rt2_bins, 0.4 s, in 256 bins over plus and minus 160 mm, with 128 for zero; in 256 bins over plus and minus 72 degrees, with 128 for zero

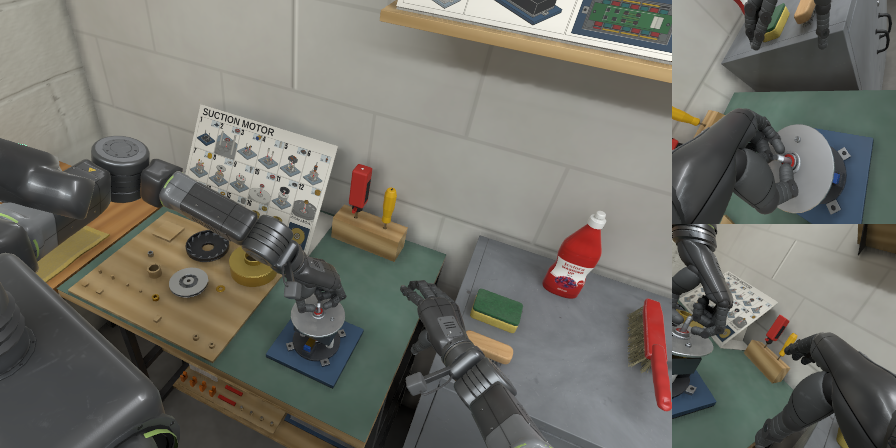R 554 -190 152, 34 55 -76, 50 58 64, 96, tips 15 -12 123, 21 106 124, 4 106 125, -13 107 122, -28 104 102. L 478 -20 115, -4 1 -100, -84 55 4, 6, tips 17 -32 107, 18 -62 108, 6 -44 74, -10 -40 66, -21 -39 59. Base. Camera -24 -387 868, 63 43 -64, 61 -79 7

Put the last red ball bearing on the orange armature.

0 128 128 128 128 128 128 0 128 128 128 128 128 128 128 128 128 128 128 128 128 128 128 128 128 128 128 128 128 244 128 125 128 128 128 128 128 128 129 128 128 128 129 128 128 128 128 128
